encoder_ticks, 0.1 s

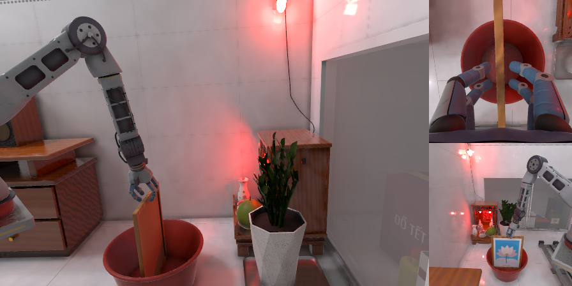R joints 3 47 123 107 14 -59, 810 31 430, 26 22 -94, 64 -77 -1, 30, tips 18 -23 147, 18 23 147, -18 23 147, -18 -23 147. Torso joints 87. Base. Camera 303 -871 862, 70 67 -22, 68 -73 -6
2085,2579,3448,3270,2212,1374,30,18,-23,147,18,23,147,-18,23,147,-18,-23,147,87,0,0,2048

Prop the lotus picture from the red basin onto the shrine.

2077,2613,3428,3338,2217,1312,20,18,-18,147,18,17,147,-18,17,147,-18,-17,147,87,0,0,2048
